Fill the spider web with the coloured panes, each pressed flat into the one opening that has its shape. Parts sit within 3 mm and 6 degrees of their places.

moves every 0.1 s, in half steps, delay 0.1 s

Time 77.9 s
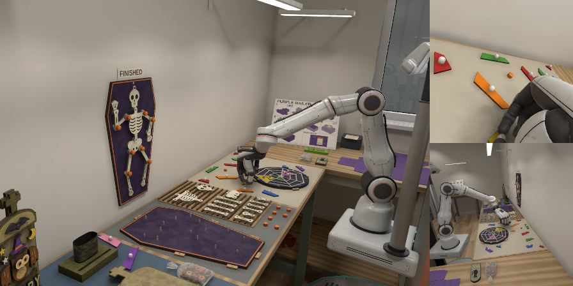C516 R542662638500600500467500594000t524550655i526580657m509562604r486557593l470556584e651553597

Rm500500495r500500496l501501496
Rm500500495r500500496
Rm500500496r500501496l501501497
Rm500500496r500501496l500501497
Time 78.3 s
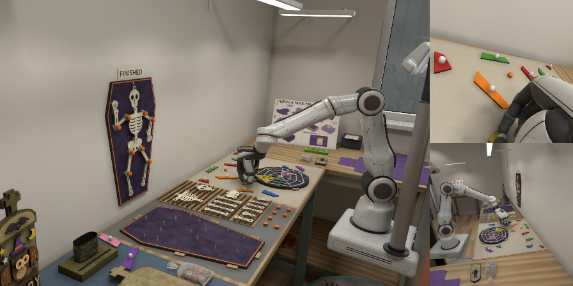C516 R542662638500600500467500594000t525552654i526580657m509561597r486557587l470557578e651553597

R502496500m500500496r500501496l500501497
R502490500m500500496r499501496l500501497
R502480500
R504466502500498500500m500502498r499501497l500501498
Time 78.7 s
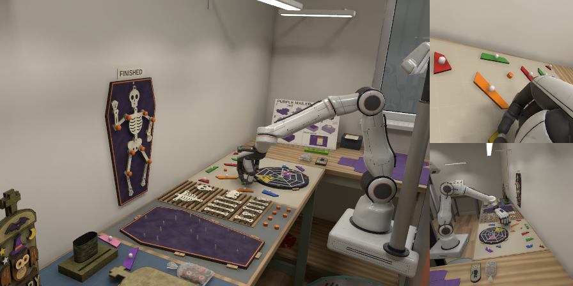C516 R542661638500600500467500594000t525552654i526580657m509561592r486558582l470558575e652553597

R506456503500492500500
R515458507500478500500m500502498r500502498
R523464510500462500500
R531476513500448500500
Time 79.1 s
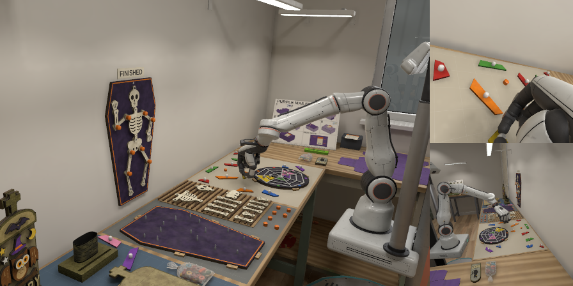C516 R543654638500600500459500591000t525552654i526580657m509563590r486559580l469559573e657552597

R535490515498442500500
R531498515498448502500
R527498514498452502500
R525498512500458502500
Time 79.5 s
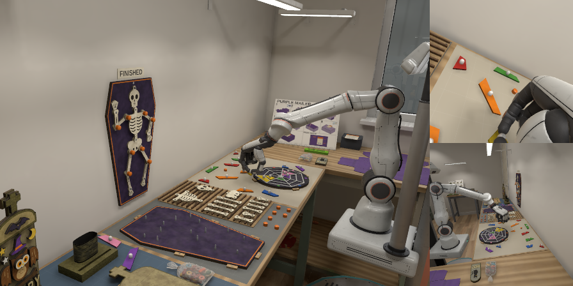C516 R550651641501600499427501568000t525552654i526580657m509564589r486560579l469559573e670550596

R523498512500464502500
R521500510500466502500
R519500508498466500500
R521500508498466500500
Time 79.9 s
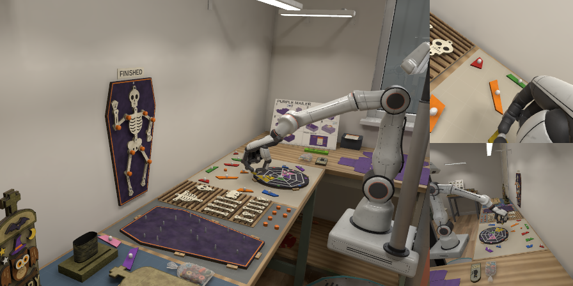C516 R554651644500600500411500545000t525552654i526580657m509564589r486560579l469559573e675550594

R521500510500466500500
R523500510500464500500
R523500510498462500500
R523498510498458500500
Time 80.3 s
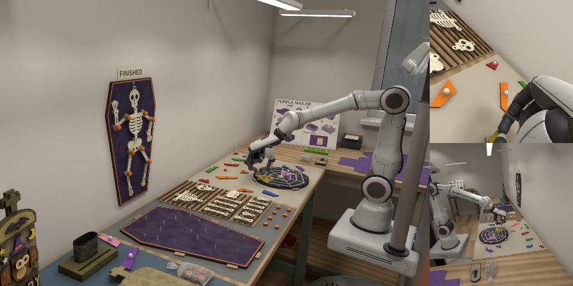C516 R559651646500600500402500520000t525552654i526580657m509564589r486560579l469559573e675550594

R525498512500454500500
R529500513500448500500
R533500515498442498500
R536500517498436498500
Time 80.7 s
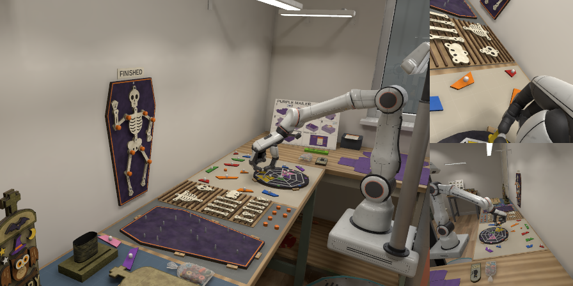C516 R564651648500600500401500485000t525552654i526580657m509564589r486560579l469559573e672550597

R538502519498434498500
R540502519498434498500
R540504519500432496500
R538508517500434496500
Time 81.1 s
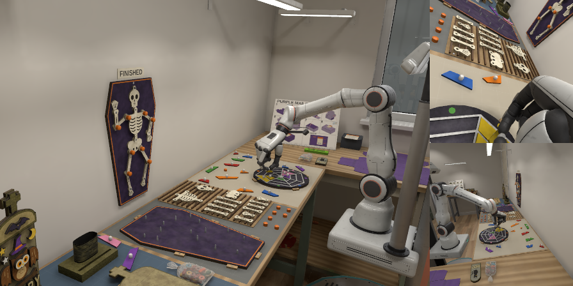C516 R571651652499600500419499441000t525552654i526580657m509564589r486560579l469559573e664551606

R535514515497438494500
R531514513497448494500
R521512510500466496500
R512508505500482496500
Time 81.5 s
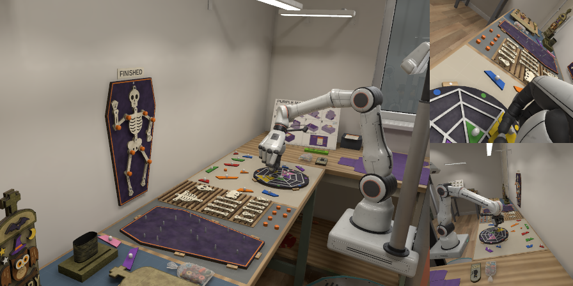C516 R578653655499600500453499412000t525552654i526580657m509564589r486560579l469559573e656555615

R506504501500492496500
hold
hold
R502498500500500498500
